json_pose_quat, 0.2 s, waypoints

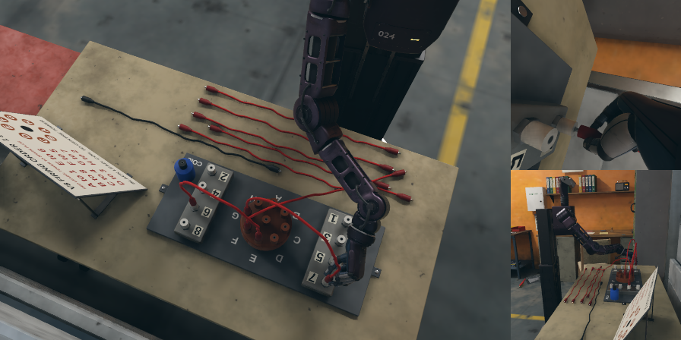R 613 -37 101, 44 -67 -60, 83 55 -1, 4, tips 12 28 104, 13 51 105, 6 38 53, -9 35 47, -18 35 43. Base. Camera 854 -160 1178, -40 -10 -91, -22 98 -1
{"arm": {"position": [0.613, -0.037, 0.101], "rotation": [0.392, 0.419, 0.790, -0.217], "gripper": 0.004, "thumb": [0.012, 0.028, 0.104], "index": [0.013, 0.051, 0.105], "middle": [0.006, 0.038, 0.053], "ring": [-0.009, 0.035, 0.047], "little": [-0.018, 0.035, 0.043]}, "base": [0.000, 0.000, 0.000]}

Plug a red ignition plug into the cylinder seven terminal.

{"arm": {"position": [0.614, -0.038, 0.099], "rotation": [0.394, 0.424, 0.788, -0.209], "gripper": 0.000, "thumb": [0.017, 0.059, 0.088], "index": [0.019, 0.021, 0.088], "middle": [0.005, 0.038, 0.053], "ring": [-0.009, 0.036, 0.047], "little": [-0.018, 0.035, 0.042]}}
